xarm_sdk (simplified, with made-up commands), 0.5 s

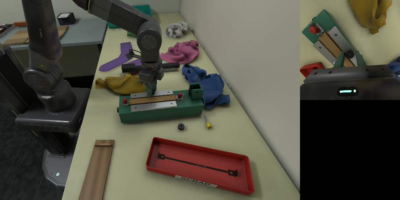R 539 -42 91, 0 0 -100, 32 95 0, 34. Base. Camera 597 -527 529, -10 70 -71, 99 10 -4
arm.set_servo_cartesian([538.9, -42.2, 90.8, -179.9, 0.0, 161.6])
arm.set_gripper_position(263)
base.move(0.0, 0.0, 0.0)

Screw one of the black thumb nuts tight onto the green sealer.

arm.set_servo_cartesian([538.7, -42.1, 90.3, -180.0, -0.1, 226.2])
